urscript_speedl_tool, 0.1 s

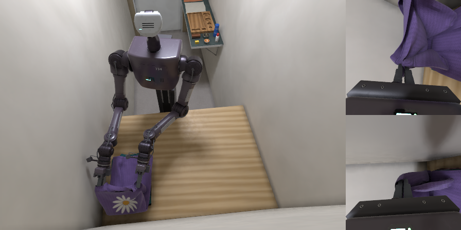R -438 1016 122, -17 42 -89, -4 90 43, 2. L -222 1017 139, -19 42 -89, -4 90 43, 5. Base. Camera 2075, -3 87 50, 100 3 0

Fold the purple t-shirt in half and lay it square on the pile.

speedl(in_tool([0.007, 0.094, -0.046, -0.03, -0.02, -0.01]), a=5) # right
rq_move(254) # right
speedl(in_tool([0.009, 0.100, -0.042, 0.01, -0.04, -0.01]), a=5) # left
rq_move(245) # left
set_base([0.000, 0.000, 0.00])
